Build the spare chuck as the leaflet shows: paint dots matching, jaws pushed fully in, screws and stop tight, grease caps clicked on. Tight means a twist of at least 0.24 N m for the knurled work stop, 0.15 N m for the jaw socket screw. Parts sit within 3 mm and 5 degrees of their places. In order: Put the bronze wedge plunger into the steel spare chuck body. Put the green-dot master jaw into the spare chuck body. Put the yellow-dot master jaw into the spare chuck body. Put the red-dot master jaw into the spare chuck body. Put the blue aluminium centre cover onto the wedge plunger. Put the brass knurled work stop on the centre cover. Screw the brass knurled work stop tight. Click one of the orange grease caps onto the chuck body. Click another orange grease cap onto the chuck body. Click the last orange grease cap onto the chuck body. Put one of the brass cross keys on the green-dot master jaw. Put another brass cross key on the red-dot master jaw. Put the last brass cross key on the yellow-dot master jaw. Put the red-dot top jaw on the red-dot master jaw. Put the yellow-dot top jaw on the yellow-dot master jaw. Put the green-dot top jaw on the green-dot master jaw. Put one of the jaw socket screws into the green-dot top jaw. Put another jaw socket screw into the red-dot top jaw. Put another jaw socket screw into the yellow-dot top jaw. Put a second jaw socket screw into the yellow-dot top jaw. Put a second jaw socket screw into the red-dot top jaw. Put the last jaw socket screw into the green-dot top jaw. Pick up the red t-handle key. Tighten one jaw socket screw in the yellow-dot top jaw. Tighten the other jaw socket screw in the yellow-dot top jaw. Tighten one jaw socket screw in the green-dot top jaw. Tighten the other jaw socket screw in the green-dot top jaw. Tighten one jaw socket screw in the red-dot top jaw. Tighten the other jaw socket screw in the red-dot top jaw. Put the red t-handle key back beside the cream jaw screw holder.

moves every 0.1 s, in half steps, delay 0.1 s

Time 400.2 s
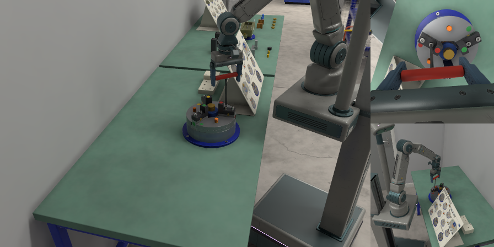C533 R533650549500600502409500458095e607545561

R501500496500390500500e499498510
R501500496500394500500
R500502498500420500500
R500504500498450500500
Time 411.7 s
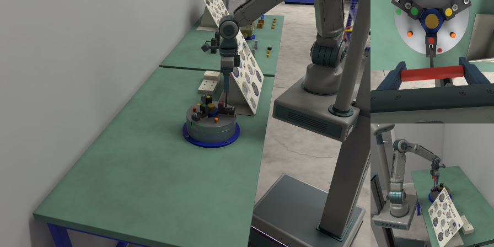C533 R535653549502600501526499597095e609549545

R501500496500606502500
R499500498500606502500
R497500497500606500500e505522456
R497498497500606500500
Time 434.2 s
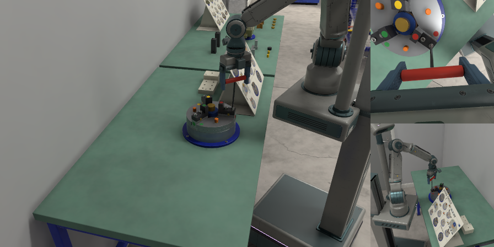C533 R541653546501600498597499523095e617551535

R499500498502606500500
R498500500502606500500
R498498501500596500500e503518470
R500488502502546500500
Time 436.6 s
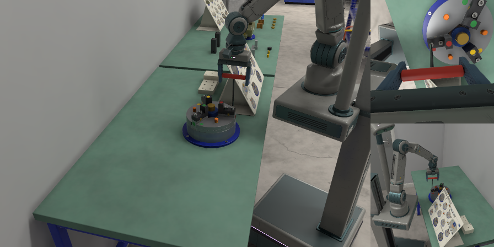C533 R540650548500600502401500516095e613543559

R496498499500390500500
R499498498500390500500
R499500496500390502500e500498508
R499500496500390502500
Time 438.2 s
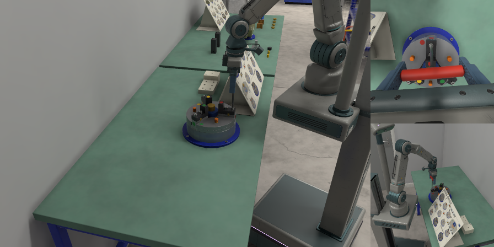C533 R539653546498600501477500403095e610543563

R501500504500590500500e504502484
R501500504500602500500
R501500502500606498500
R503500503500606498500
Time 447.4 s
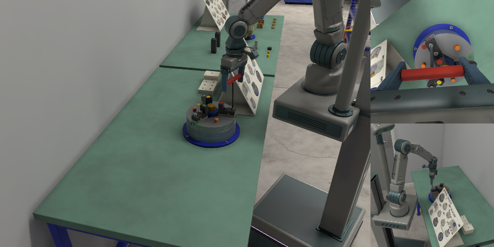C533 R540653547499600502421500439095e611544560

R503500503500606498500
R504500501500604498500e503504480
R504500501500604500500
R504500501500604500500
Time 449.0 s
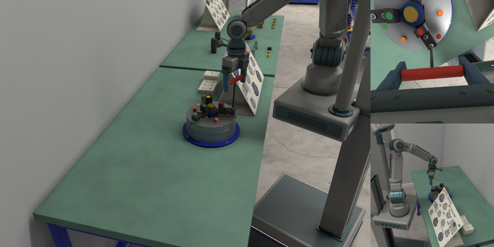C533 R542653546501600499581499558095e616549540

R499500498500604500500
R499500498502604500500
R498500500502604500500e507532442
R498500500500604500500
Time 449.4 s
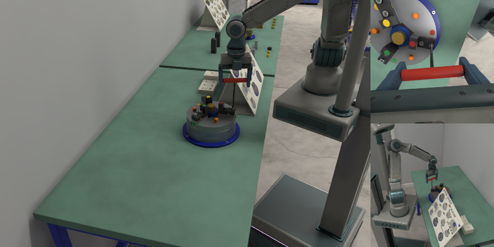C533 R541653546500600498599500483095e617555529

R498498500500596500500e502520469
R500490500500546500500
R501480502500486500500
R504484501500436500500
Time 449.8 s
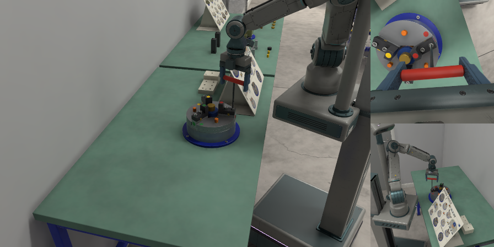C533 R541653545499600499578500437095e618557525

R504494501500404500500
R503500503500392500500
R503500503500390500500
R503498503500390500500
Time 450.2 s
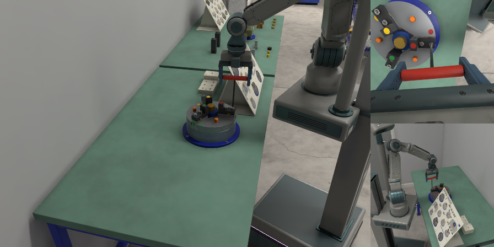C533 R541651546500600499600500495095e618550536

R501498502500390500500e492484541
R501500504500390500500
R501500502500390500500
R501498504500390500500
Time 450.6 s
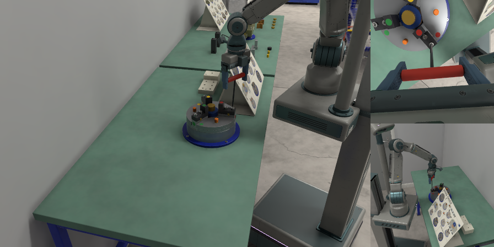C533 R542651546501600499563500578095e616546548

R501498504500390500500e494494523
R499500504500390500500
R498500501500390500500
R497498503500390500500
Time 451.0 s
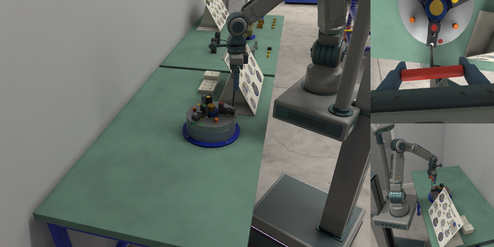C533 R542651547502600500495500600095e615545552

R497498503500390500500
R498500501500390500500e497498514
R496500501500390502500
R496500499500390502500
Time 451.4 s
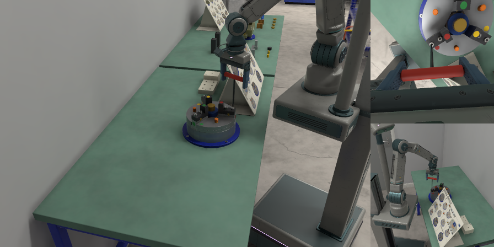C533 R541650548502600501423500563095e613544557

R496498499500390500500
R496498499502390500500e498500510
R497500497500390500500
R499500496500390500500
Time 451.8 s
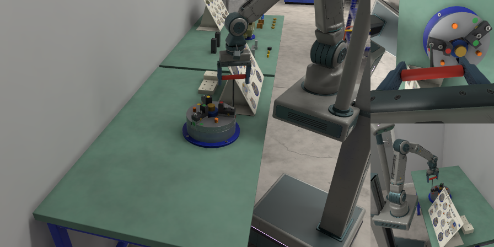C533 R540650547500600502401500485095e612543560

R499498498500390502500
R500500498500388502500
R500500498500394500500e499498506
R500502498500420500500
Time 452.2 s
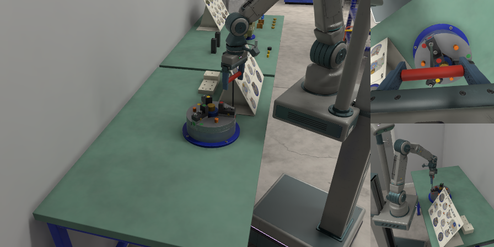C533 R540650547498600501454500411095e612543564

R500506498500452500500
R500510500500478500500
R500514500500492500500
hold
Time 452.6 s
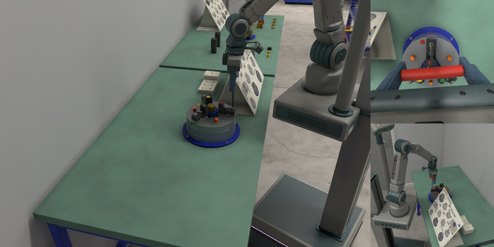C533 R540652546498600500484500401095e611543564

R502502500
hold
hold
R500500500500516498500
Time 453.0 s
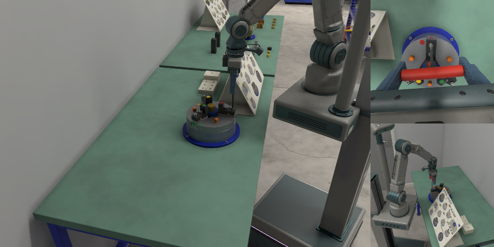C533 R540653546498600500485500401095e611543564

R500502502500536498500
R501502502500564498500
R501502502500588500500
R501502502500600500500
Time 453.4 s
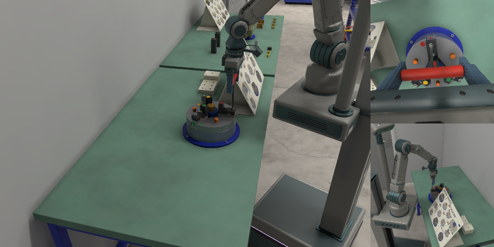C533 R539653546498600501459500409095e610543563

R503502503500602500500e503504480
R503502503499604498500
R503502503500604498500
R503500503500602498500
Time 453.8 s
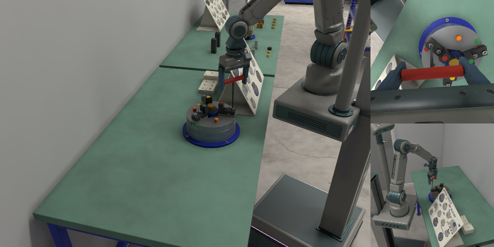C533 R540653547499600502407500463095e611544559

R503500503500602500500e505504481
R506500501500604500500
R506500500500604498500
R504500499500602498500
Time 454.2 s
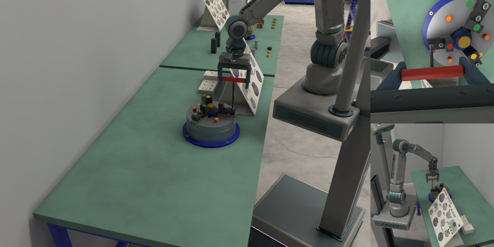C533 R540653547500600502408499539095e612544556

R504500499499602498500e503504478
R504500499499602498500
R505500497500604498500
R505500497500604498500e507506473
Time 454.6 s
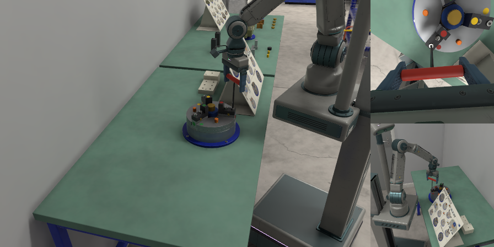C533 R541653547502600501462500592095e613545552

R503500497500602500500
R503500497500602500500
R501500496498602500500e506510467
R501500496498602500500
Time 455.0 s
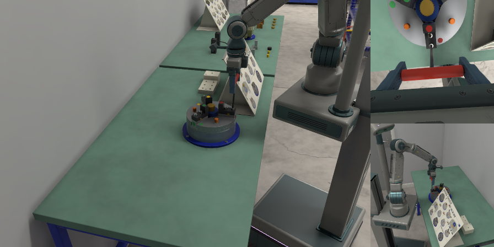C533 R542653547502600500538499592095e615547546

R499500496500602500500
R499500496500604500500e507518456
R499500498500604500500
R497500497500602500500
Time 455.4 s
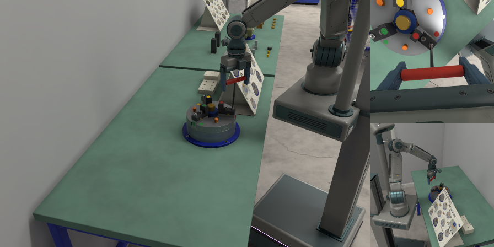C533 R541653546501600498596500529095e617551535

R496500499500602500500e505530448
R498500500500602500500
R498500500502596500500
R498500500502562500500e502516476
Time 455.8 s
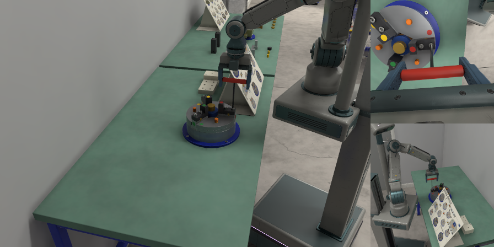C533 R541653546499600498590500456095e618557525

R500500500500524498500
hold
R500500500500504500500
hold
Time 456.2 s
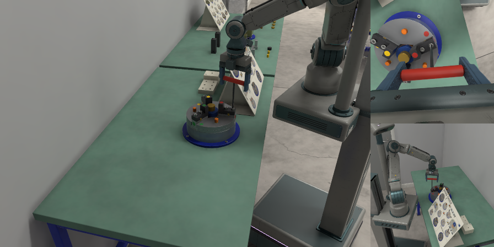C533 R541653546499600499581500441095e618558524

hold
hold
Re499488518
Re496476538
Re497472545
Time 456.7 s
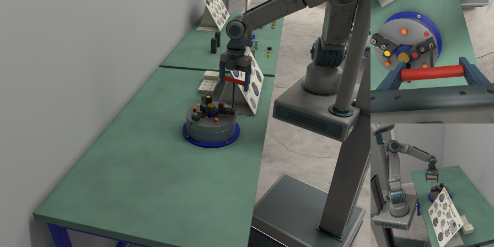C533 R541653546499600499581500441095e618556526

Re496474547
R500498500500498500500e496476547
R500492500500488500500e500480541
R500472500500482500500e509480531
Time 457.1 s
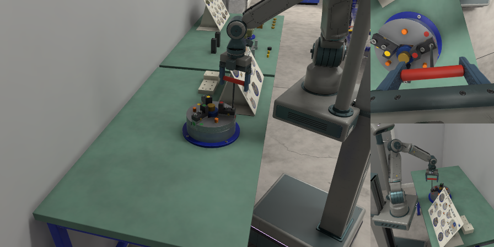C533 R541653546499600499582500442095e617550538

R500442500e523478531
R493434513500492500500e517482529
R471446534500482500500e490494522
R447466555498472500500
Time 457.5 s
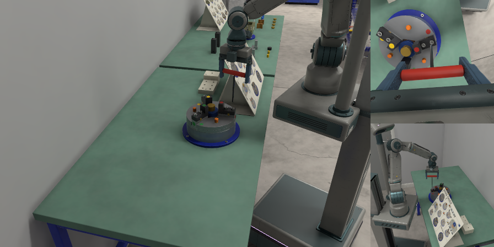C533 R539642547499600499587500451095e618546544

R431486569498468500500
R425498576500464500500
R425502578500462500500
R426500580500460500500
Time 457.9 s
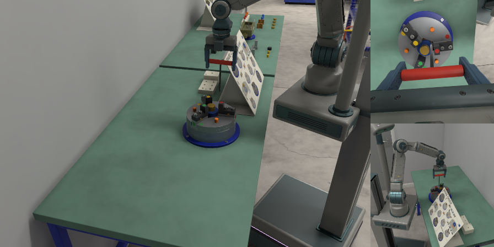C533 R524639562500600498597499475095e602551547

R429500583498460501500e421532525
R439504588498460501500
R453510595500458500500
R474514603500456500500
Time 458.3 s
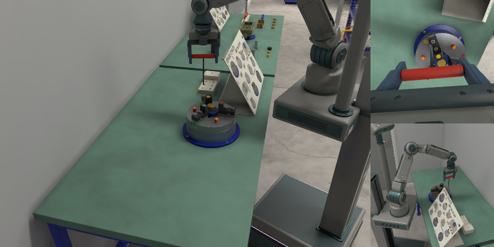C533 R509640580502600497600499505095e586558554

R494518606500456502500
R511520604500458502500
R523522603500460500500
R529524604500462500500
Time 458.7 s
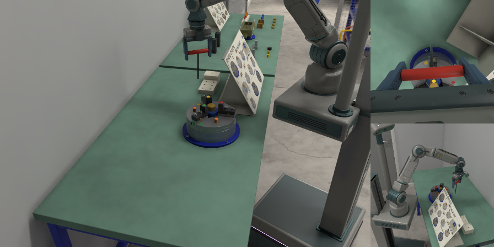C533 R508644603502600497593499537095e580559567

R530524602500462500500e485506550
R530524601500462498500e485510550
R530526601500462498500e486512554
R532524603500462500500e487512559
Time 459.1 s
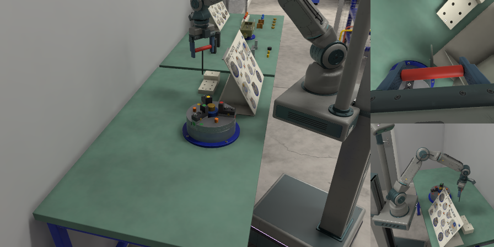C533 R513649623504600497581499559095e578560575

R532524603500462500500e489514561
R530524602500460500500e488518563
R530524602500460500500
R530524602500462500500
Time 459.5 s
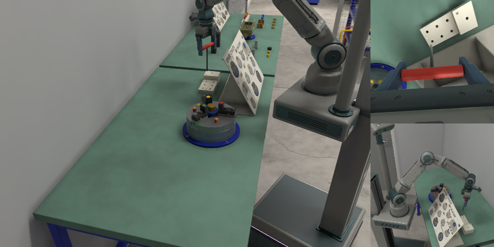C533 R520655648505600498557499582095e574565593

R530524602502462500500
R528532594502466500500
R523546574500472500500
R514552549500480500500
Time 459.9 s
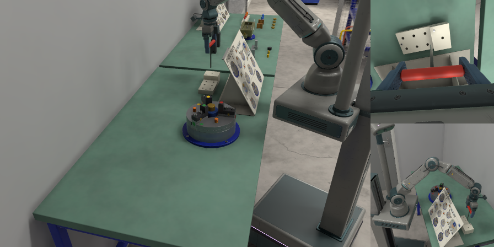C533 R525661667505600499535499594095e573569604

R506544524
R501528504
hold
hold
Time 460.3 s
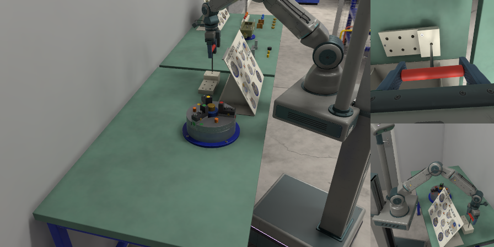C533 R527671674505600500527499596095e571574610

hold
hold
hold
R500506502
R501512502
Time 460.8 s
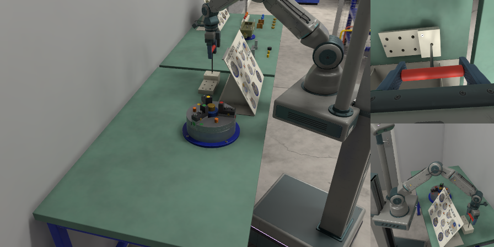C533 R527671674505600500527499596095e571574610

R501514502
R500512500
Re493506494
R500502500
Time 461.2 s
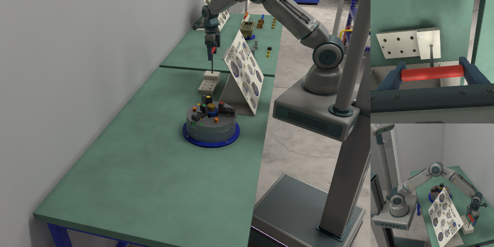C533 R527673674505600500527499596095e570575610

R500500500502498500500
hold
R500498498500500500500
R500500500
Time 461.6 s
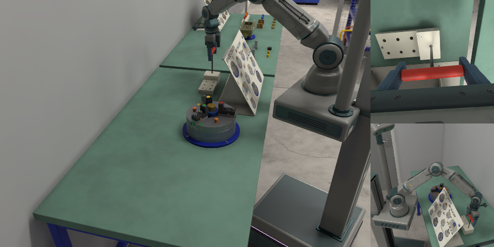C533 R527674674505600500526498596095e570575610

R500508500
R500520500
R500530500
R500534500
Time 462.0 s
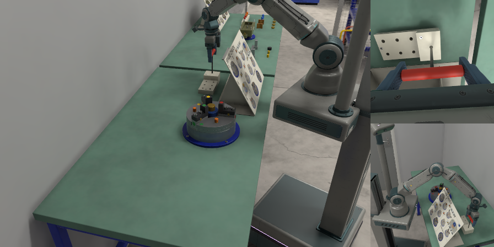C533 R527676674505600500527499596095e569576610

R500530500
R502522500500500500515
R502512500
hold
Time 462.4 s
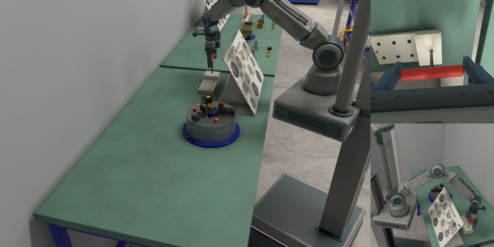C533 R527683674505600500526499596110e568579612

hold
R500498500
R500490500
R500478500
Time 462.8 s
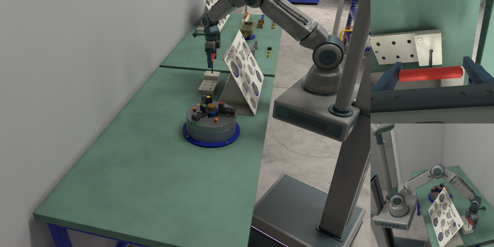C533 R527682674505600500526499596110e568579612

R500458500500500502500
R498444500499500504500
R500436500501500504500
R500432502501500504500
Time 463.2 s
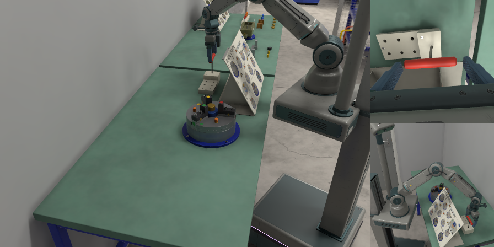C533 R527671674503600500527499596110e572573610

R500432500
R500438500500500502500
R498456500500500502500e509486490
R500472500
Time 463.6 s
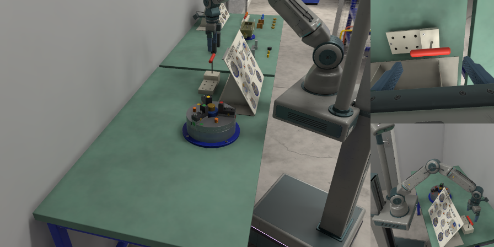C533 R527658674501600500527500596110e576568608

R498488500
hold
hold
hold
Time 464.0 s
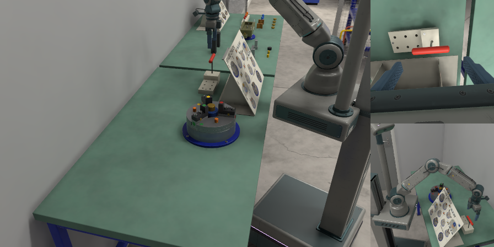C533 R527656674501600500527500596110e576568608

hold
hold
hold
hold
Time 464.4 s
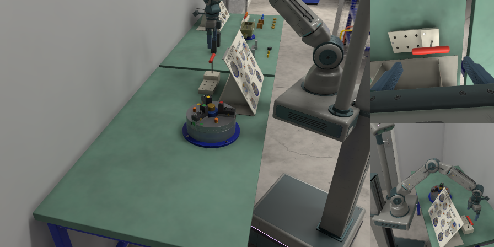C533 R527656674501600500527500596110e576568608

hold
